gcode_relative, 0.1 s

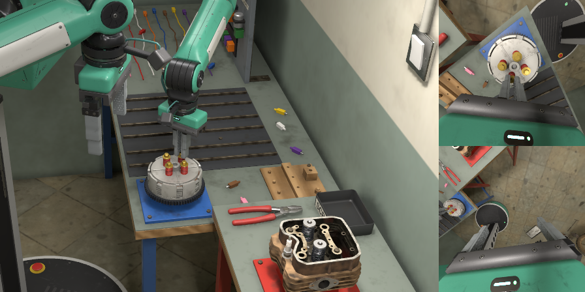R 393 -425 502, 0 0 -100, 0 -100 0, 110. L 401 64 129, 0 0 -100, -94 33 0, 9. Base. Camera 728 -1355 1138, -14 82 -56, 98 20 5

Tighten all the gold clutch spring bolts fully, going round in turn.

T2 G91 G1 X0.0 Y0.0 Z0.0 A0.1 B0.0 C-11.8 S0.0
